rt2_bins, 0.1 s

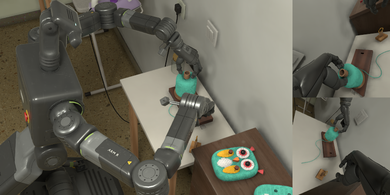R 509 -238 184, 10 -9 -99, 66 75 0, 9, tips 16 30 123, 16 63 124, 6 43 73, -10 40 65, -21 39 59. L 589 26 150, 1 2 -100, -76 65 1, 37, tips 15 -21 125, 24 -73 125, 6 -73 125, -10 -41 60, -22 -40 54. Base. Camera -33 -1079 1414, 25 62 -75, 93 -37 0

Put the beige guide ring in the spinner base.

0 128 128 128 128 128 128 213 128 128 128 128 128 128 128 128 128 128 128 128 128 128 128 123 130 136 128 128 134 153 128 128 128 128 128 128 128 128 128 128 128 130 128 129 130 128 128 128
